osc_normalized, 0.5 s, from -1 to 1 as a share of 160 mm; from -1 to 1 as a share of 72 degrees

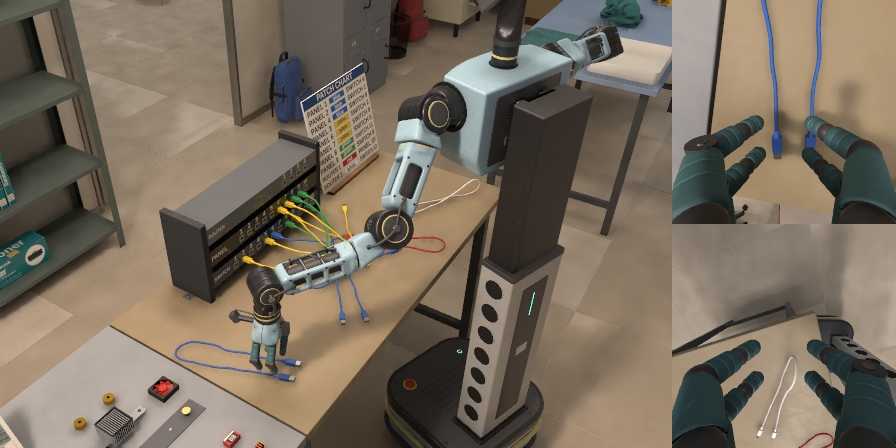R 287 -317 146, 0 0 -100, -100 -3 0, 44, tips 19 -30 131, 19 30 131, -19 30 131, -19 -30 131. L 44 708 53, 1 -1 -100, 58 -81 1, 39, tips 19 28 131, 19 -28 131, -19 -27 131, -19 27 131. Base. Camera -889 1259 1219, 63 -50 -59, -62 -78 0

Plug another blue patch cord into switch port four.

[0.000, 0.002, 0.001, 0.000, 0.000, 0.000, 0.20, 0.000, 0.000, 0.000, 0.000, 0.000, 0.000, 0.000, 0.000, 0.000, 0.000, 0.000, 0.000, -0.025, 0.009, -0.020, -0.001, 0.000, 0.005, 0.30, 0.000, 0.000, 0.000, 0.000, 0.000, 0.000, 0.000, 0.000, 0.000, 0.000, 0.000, 0.000, 0.000, 0.000, 0.000]
